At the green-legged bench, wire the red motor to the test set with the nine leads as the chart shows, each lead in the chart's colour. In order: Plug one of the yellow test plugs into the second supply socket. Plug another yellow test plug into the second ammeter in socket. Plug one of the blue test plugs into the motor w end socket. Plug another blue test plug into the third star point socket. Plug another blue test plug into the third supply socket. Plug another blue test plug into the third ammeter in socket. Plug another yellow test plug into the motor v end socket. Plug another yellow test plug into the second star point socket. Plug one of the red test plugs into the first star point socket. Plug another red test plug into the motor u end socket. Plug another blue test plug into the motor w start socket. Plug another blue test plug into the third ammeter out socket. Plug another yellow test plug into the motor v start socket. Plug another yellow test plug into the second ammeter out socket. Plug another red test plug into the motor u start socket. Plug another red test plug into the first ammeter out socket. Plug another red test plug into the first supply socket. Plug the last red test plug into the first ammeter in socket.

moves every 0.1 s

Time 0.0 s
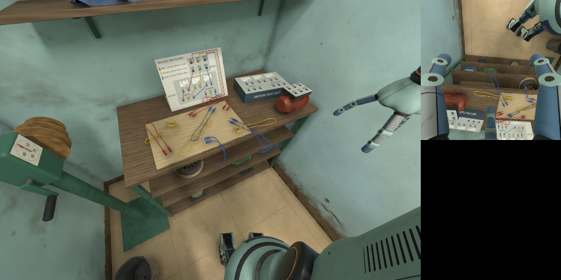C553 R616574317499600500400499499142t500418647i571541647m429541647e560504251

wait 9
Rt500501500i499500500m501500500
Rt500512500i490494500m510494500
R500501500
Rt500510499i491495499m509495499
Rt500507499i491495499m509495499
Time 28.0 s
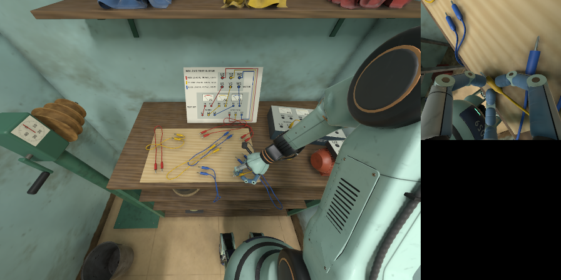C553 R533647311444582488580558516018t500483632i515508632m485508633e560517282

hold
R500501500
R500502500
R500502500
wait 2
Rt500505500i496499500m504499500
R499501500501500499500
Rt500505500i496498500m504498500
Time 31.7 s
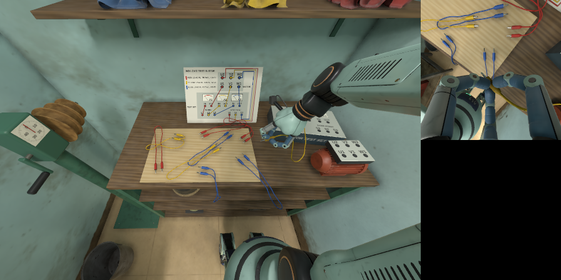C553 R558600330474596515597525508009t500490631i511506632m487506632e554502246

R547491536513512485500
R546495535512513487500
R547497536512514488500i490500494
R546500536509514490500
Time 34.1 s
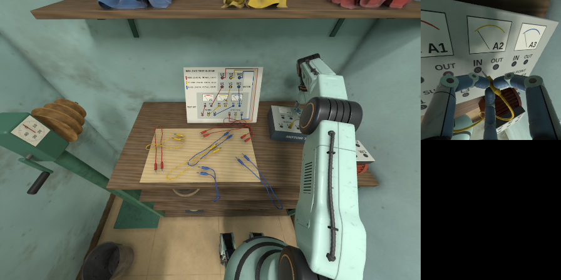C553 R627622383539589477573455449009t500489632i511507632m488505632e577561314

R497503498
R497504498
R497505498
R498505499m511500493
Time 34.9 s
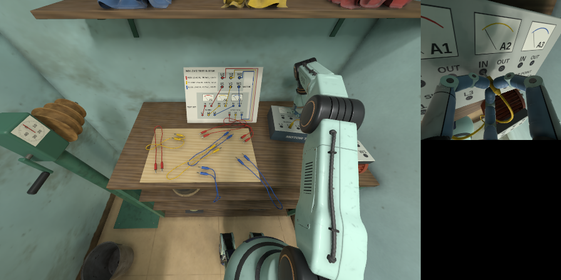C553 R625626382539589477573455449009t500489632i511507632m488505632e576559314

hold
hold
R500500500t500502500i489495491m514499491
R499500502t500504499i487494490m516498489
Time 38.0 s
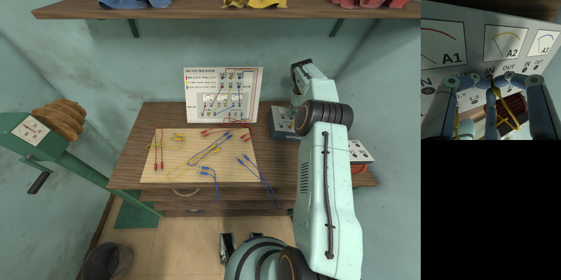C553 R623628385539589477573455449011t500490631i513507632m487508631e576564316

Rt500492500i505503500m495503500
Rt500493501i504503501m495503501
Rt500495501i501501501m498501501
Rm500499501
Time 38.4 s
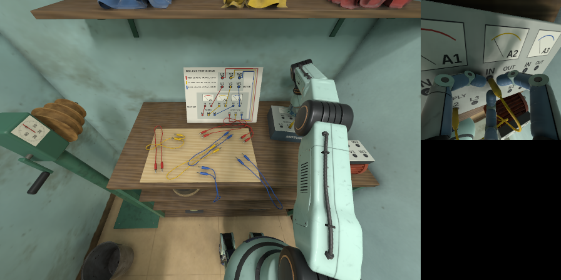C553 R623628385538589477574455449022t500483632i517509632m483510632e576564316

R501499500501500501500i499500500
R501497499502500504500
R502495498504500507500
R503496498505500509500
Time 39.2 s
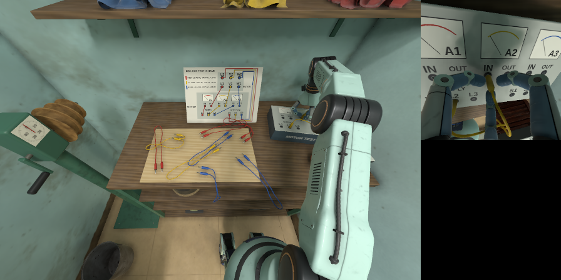C553 R624626384518598488581478445022t500481632i516509633m484509633e582557311

hold
R499500501500500501500
hold
hold
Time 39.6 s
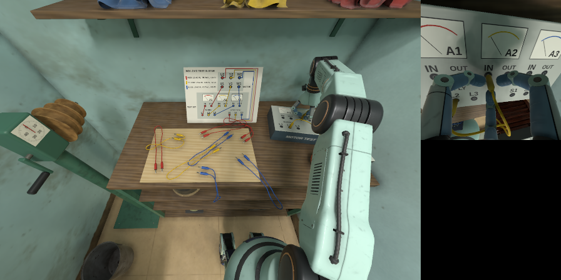C553 R624626384517598488581480445022t500481632i516509633m484509633e582557311

Rt500505500i496498500m504498500
hold
Ri496498500m504498500
Rt500504500i496497500m504498500
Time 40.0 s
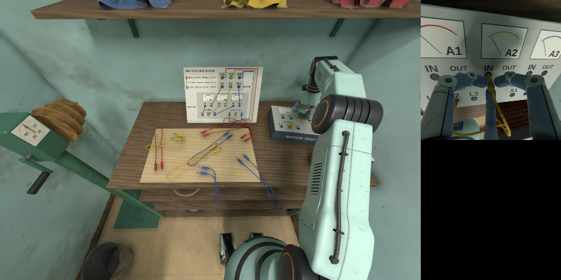C553 R624626384517598488581480445012t500486632i512507633m487507633e582557311

Rt500504500i496497500m504498500
Rt500501500i496497500m501500500
Rt500502498i496498497m504498497
Rt500507495i489494491m511493491
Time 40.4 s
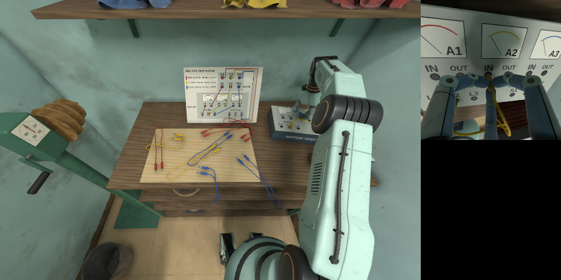C553 R624626384517598488581480445009t500488632i510506633m489507633e582557311

Rt500510493i487493488m514492488
Rm513492489
R501501499i488493490m513493490
R502503498t500510493i487492489m514492489
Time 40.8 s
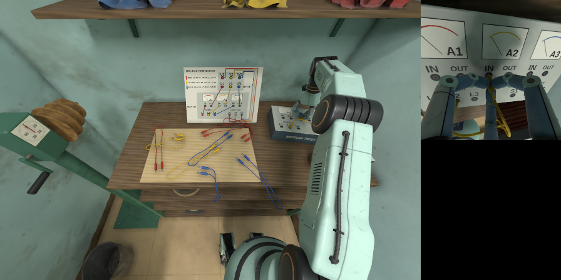C553 R624626384517598489581480445007t500488632i510505632m489506632e583557311

R503506498t500512491i484491486m517490486
R503508498t500513491m517489485
R502509498499501499500
R502510498t500512492
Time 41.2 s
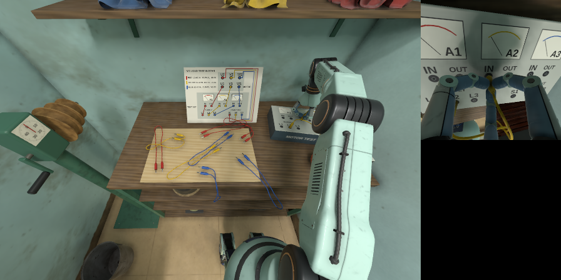C553 R625627384517598489581480444007t500489630i509506631m489506632e583556311

R502512498499500500500
R503514498
R503513498
R502514498
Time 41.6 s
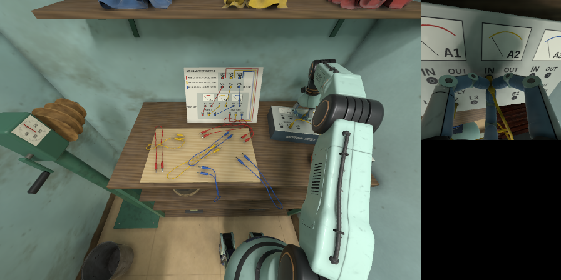C553 R625628385517598490581480444007t500488630i510506631m490506631e583557311

R502517499
R503518498
R501500501500500500500
hold
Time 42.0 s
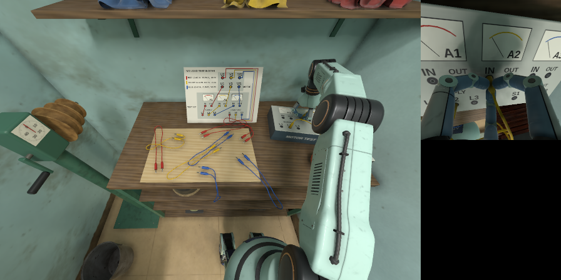C553 R624628385517598490581480444007t500488630i510506631m489506631e582556311

hold
hold
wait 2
R502503500t500507496i490494493m511494493
Rt500501500i499499500m501499500
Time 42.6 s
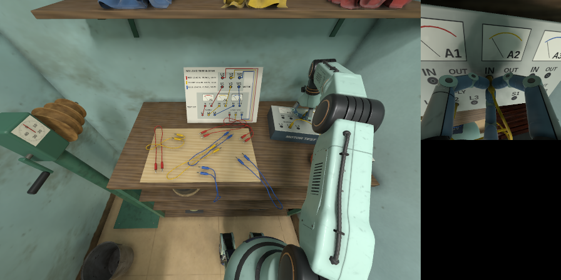C553 R625628385517598490581480444008t500488631i510505631m489506631e583556311

Rt500498500i501501500m499501500
R501501500t500496500i503502500m497502500
R498495502
R493487504
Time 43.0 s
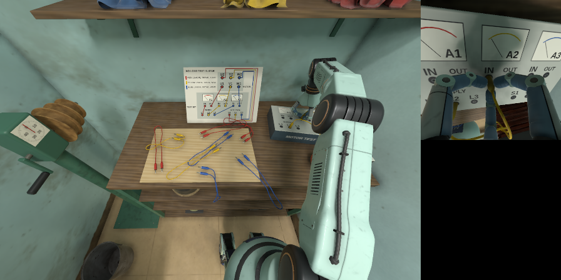C553 R624627385517598490581480444014t500485631i512507631m487507632e582556311

R487479506501500502500
R479475508502500505500i501501500
R466481509504500507500t500499501i502501500m499501500
R454490508505499508500i502501501m499501501
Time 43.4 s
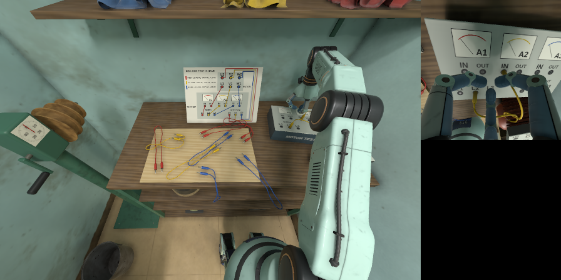C553 R612618389510599494582489444017t500484631i514508631m486508632e579554310

R448500498505499509500t500499501
R448509485505500509500t500499501
R452511471504500507500
R458510462503499506500
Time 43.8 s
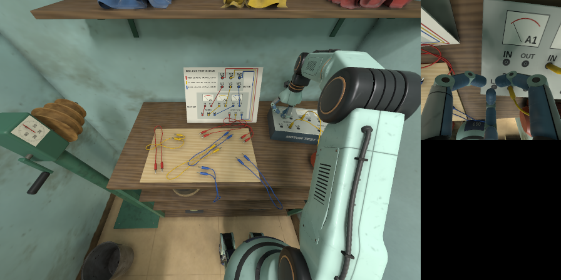C553 R590621381499600501583502444018t500483632i515509632m485509632e570536301

R462508457503499506500
R464508455503499505500
R466507453503499506500
R467507452504499508500
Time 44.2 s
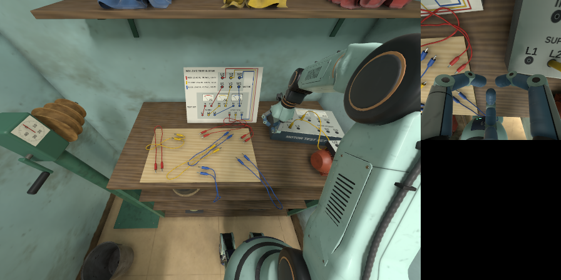C553 R574624361490599507583512446018t500483632i515509632m485509633e563520286

R468508451505499511500
R469510450507499513500
R471513452508500515500
R472515454508500516500
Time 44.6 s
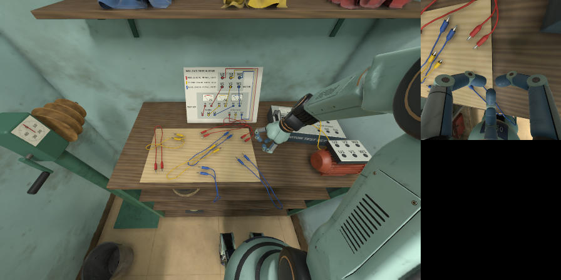C553 R559629340471594519579534449018t500483632i515509632m485509633e560510270

R475519461508499514500
R480521471507499512500
R486521482504499508500
R493518493502500504500
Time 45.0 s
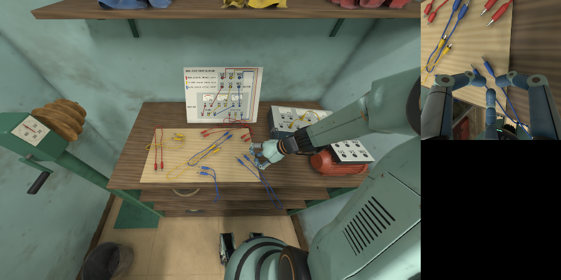C553 R551637329458587527573550454018t500483632i515509632m485509633e561509268

R497511497501500502500
hold
hold
hold
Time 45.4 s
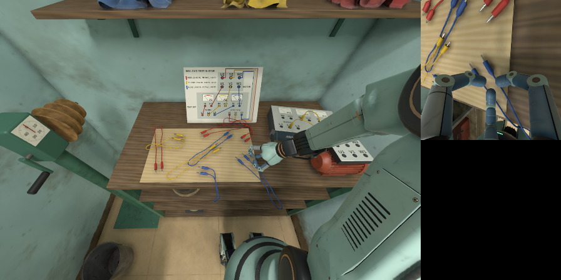C553 R551639329457586527573551454018t500483632i515509632m485509633e562510270

R499501501
R498502501
R497503502
R497504502
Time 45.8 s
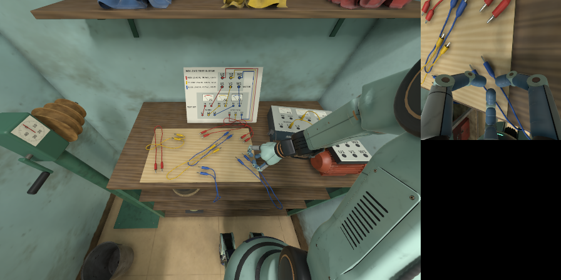C553 R550640329457586527573551454018t500483632i515509632m485509633e562511271

R497505502500499501500
R496504502
R496504502
R497504502
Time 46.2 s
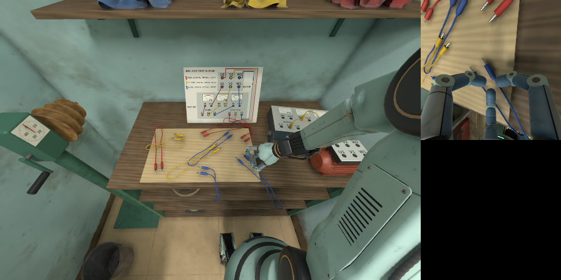C553 R549642330456586527573551454018t500483632i515509632m485509633e562512273

R497504502
R497504502
R497504502
R497504502501499500500
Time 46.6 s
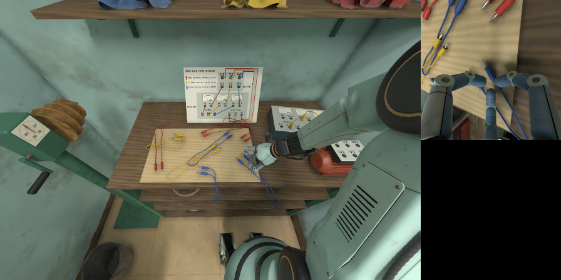C553 R547644331456586527573551455018t500483632i515509632m485509633e562513275

R497504502
R498505502
R498505501
R499505501
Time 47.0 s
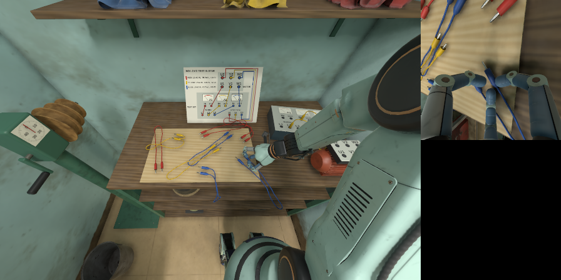C553 R546646332456586527573552455018t500483632i515509632m485509633e562514277

R499506501
R500506500
R500505500
R500500500m499501501
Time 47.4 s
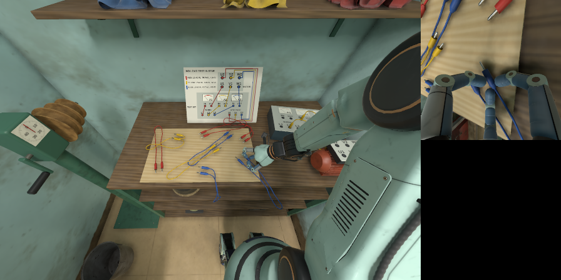C553 R546648332456586527573551455017t500483632i515507632m486507632e562515279

R499499501m499502501
Rm499502501
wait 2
Rm499501501
R500500500500502500500
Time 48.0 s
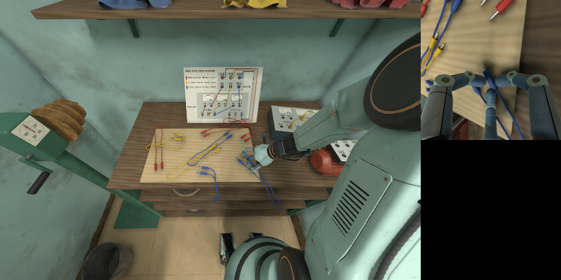C553 R546647332456586527573552455018t500483632i515508632m485508632e562515279

R499500502500509500500
R497499503500515500500
R497500503500517500500
R497500504500518500500
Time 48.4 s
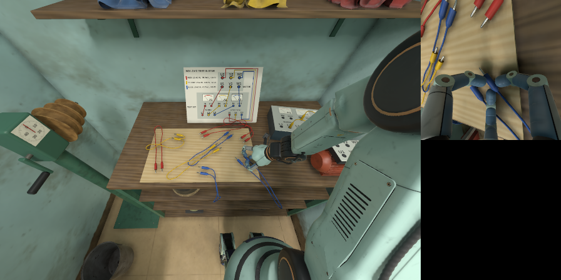C553 R545647333462586534564551442019t500483632i515508632m485509633e560514277

R497500503500518500500
R497500503501515500500
R499502501500508500500
R500503501500503500500
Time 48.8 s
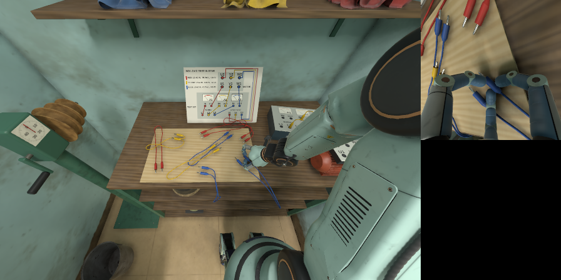C553 R545647334470586541550551430019t500483632i515508632m485509632e558513276

R500502501m499500500
hold
Rm499501501
Ri501502501
Rt500505500i496499501m503499501
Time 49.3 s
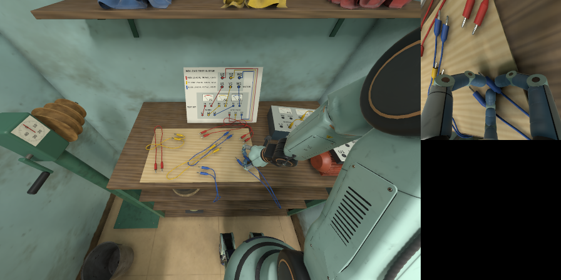C553 R545648334470586542550551430018t500483632i515508632m485508632e558513276

hold
R499500501501499500500t500502500i496498500m504498500
Rt500498500i495497500m504498500
R500501501t500501499i497499498m502499498
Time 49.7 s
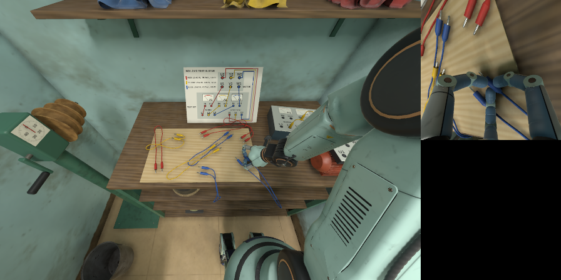C553 R545647334470586542550552431012t500485632i511506633m488506633e558513276

Rt500503498i495498496m505498496
Rt500505498i494498495m506498496
Ri494497496
Ri493497495m507497496
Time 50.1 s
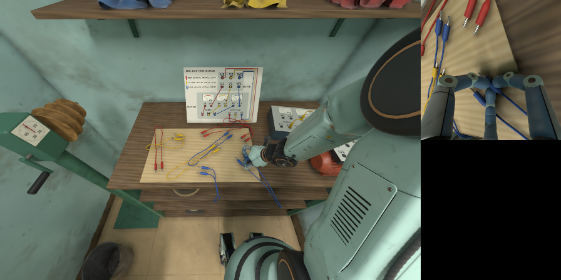C553 R545647335470585542550552431010t500488630i511506633m488506632e558513276

Rt500503499i492496495m508496495
R500500500t500503499i491496494
R500498500
R500493500
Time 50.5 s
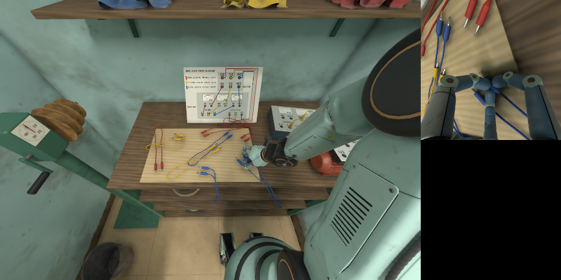C553 R545647334470585542550552431008t500490629i511505633m488505632e558513276

R500485500m509497495
R500480500
R500479500
R501482500
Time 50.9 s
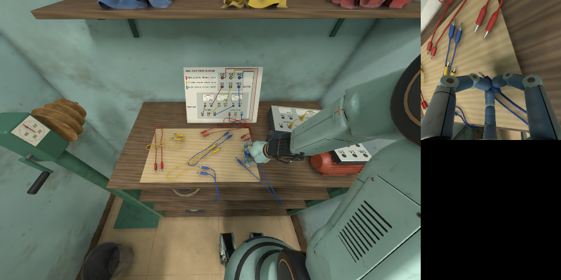C553 R545638335470585542550552431007t500491629i511505633m488505633e557509268

R501489500
R500497500
hold
hold
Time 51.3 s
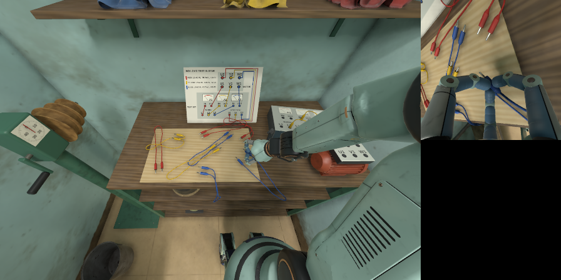C553 R545637334470585542550552431007t500491629i511505633m488505633e556508265

Rm509497494
hold
R500499500
R500493500
R500485501
R500474501498500499500
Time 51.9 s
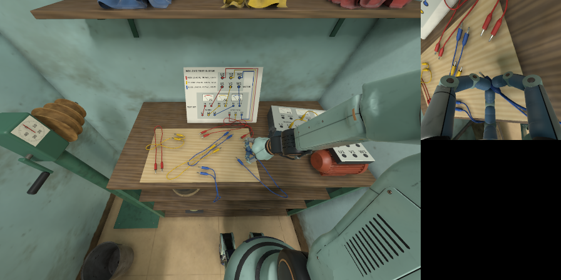C553 R545632335470586542550552431007t500491629i511505633m488505633e556507262

R500465500496500498500
R502456500495501497500
R504452500493501496500
R508446500491501495500
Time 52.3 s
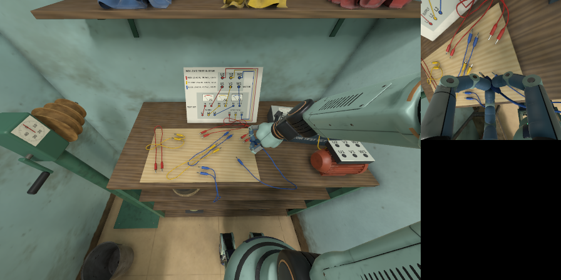C553 R546615335474589536552545427007t500491629i511505633m488505633e554502247

R513444500490501494500
R520445500489501493500
R528449499487501493500t500501501
R538458499487502493500
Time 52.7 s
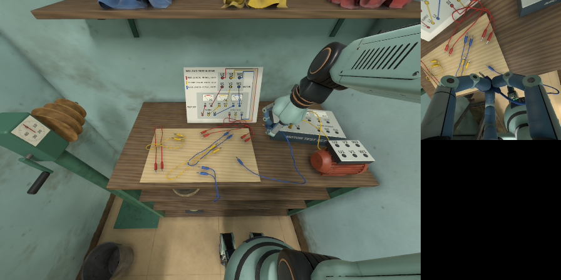C553 R557589334485597520554525420007t500491629i511504633m488505633e553501239

R547472498487502493500
R554485498486501492500
R557497498486501492500
R559503498486501491500
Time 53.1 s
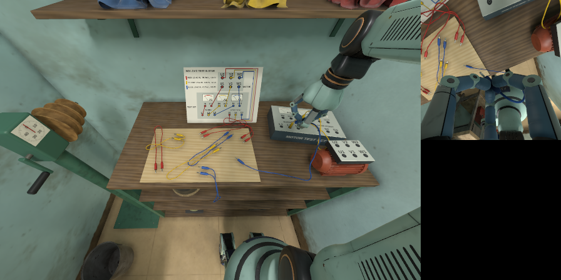C553 R581583332496600501553503416007t500491629i511505633m488505633e555503249

R559504498486501491500
R559505498486502491500
R560506497487502491500
R558505497487501492500
